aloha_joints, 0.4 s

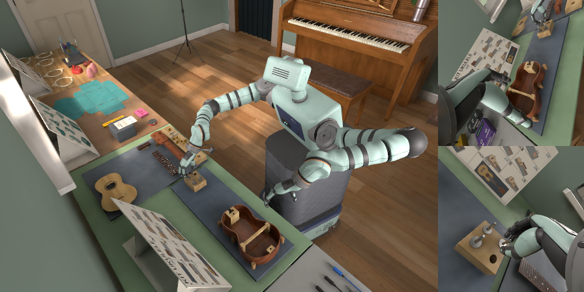R joints 91 38 -52 86 75 -92 76, 679 -37 76, 3 2 -100, 97 24 3, 18, tips 12 24 104, 20 54 105, 5 55 105. L joints 64 131 -39 124 135 -51 16, 472 361 200, 0 0 -100, -94 34 0, 81, tips 13 10 103, 18 -89 104, 3 -90 105. Torso joints 90. Base. Camera 885 831 1003, -29 -69 -66, -90 44 -7
[1.108, 2.287, -0.672, 2.161, 2.356, -0.886, 0.274, 1.00, 0.013, 0.010, 0.103, 0.018, -0.089, 0.104, 0.003, -0.090, 0.105, 1.584, 0.668, -0.908, 1.504, 1.310, -1.605, 1.320, 0.22, 0.012, 0.024, 0.104, 0.020, 0.054, 0.105, 0.005, 0.055, 0.105, 0.090, 0.000, 0.000, 0.000]

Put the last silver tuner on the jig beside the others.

[1.107, 2.287, -0.669, 2.162, 2.354, -0.887, 0.277, 1.00, 0.013, 0.010, 0.103, 0.018, -0.089, 0.104, 0.003, -0.090, 0.105, 1.603, 0.776, -0.862, 1.602, 1.427, -1.685, 1.336, 0.23, 0.012, 0.024, 0.104, 0.020, 0.055, 0.105, 0.005, 0.054, 0.105, 0.090, 0.000, 0.000, 0.000]
